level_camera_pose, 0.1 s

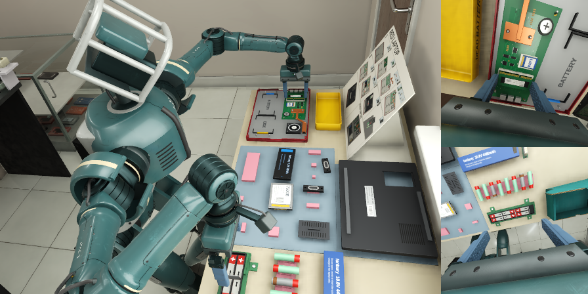R -74 612 390, -1 100 0, -21 0 -98, 110. L 178 834 1220, 0 100 0, -98 0 21, 67. Base. Camera 866, -10 66 75, 99 15 0
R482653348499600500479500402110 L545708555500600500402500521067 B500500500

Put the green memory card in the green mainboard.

L545710555500600500402500521062
